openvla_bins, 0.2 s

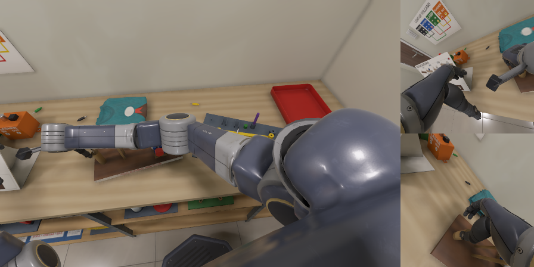R -423 61 667, 0 60 80, -48 -70 52, 39, tips 12 20 125, 24 74 126, 6 73 125, -10 40 66, -22 39 60. L -526 76 461, 0 60 80, 57 66 -49, 96, tips 15 12 123, 21 -106 124, 4 -106 125, -13 -107 122, -28 -104 102. Base. Camera 675, 0 -60 -80

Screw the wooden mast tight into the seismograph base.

128 117 113 128 128 128 95 129 128 128 128 128 128 128 128 128 128 128 128 128 128 128 128 128 128 128 128 128 255 128 128 128 128 128 128 128 128 128 128 128 128 128 128 128 128 128 128
